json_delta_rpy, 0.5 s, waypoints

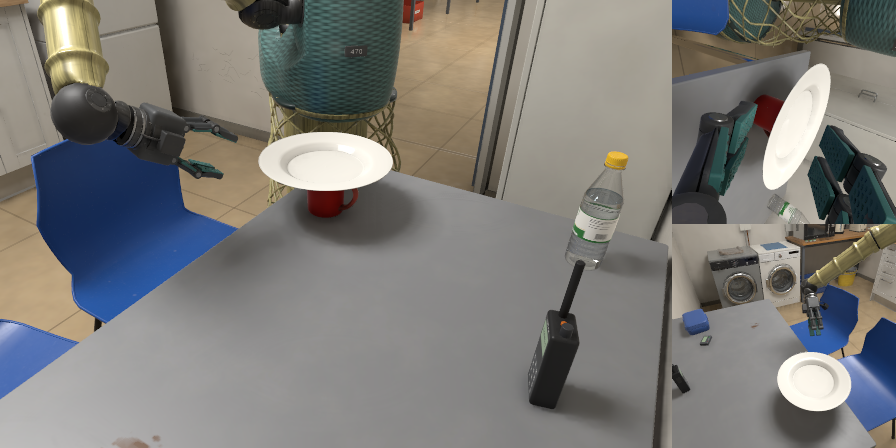R 649 -390 180, -40 76 -51, -21 46 86, 58. Camera 1512 -395 568, -81 22 -54, 25 97 2

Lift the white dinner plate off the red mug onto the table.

{"arm": {"position": {"x": -12.2, "y": 0.8, "z": -18.0}, "rotation": {"roll": 5.4, "pitch": 1.1, "yaw": 2.3}, "grip": 0.49}}
